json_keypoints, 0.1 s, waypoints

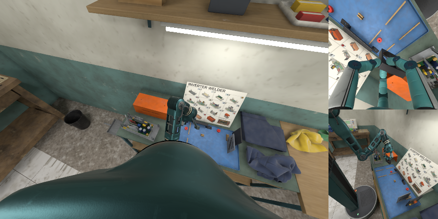R 447 -59 204, 17 -2 -98, -13 99 -4, 16, tips 0 -15 149, 15 9 151, -15 9 151. Base. Camera 98 13 843, 53 10 -84, 19 -98 0
{"arm": {"points": [426.0, -56.3, 322.0, 449.4, -76.7, 204.7, 444.5, -40.8, 203.1], "thumb": [0.0, -14.7, 149.4], "index": [14.9, 8.6, 151.1], "middle": [-15.0, 8.6, 150.5]}, "base": [0.0, 0.0, 0.000]}

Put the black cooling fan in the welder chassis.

{"arm": {"points": [425.8, -9.5, 329.4, 455.8, -27.7, 212.7, 444.3, 12.9, 211.1], "thumb": [0.0, 10.2, 134.2], "index": [-22.0, -11.4, 118.1], "middle": [22.0, -10.4, 119.5]}, "base": [0.0, 0.0, 0.001]}
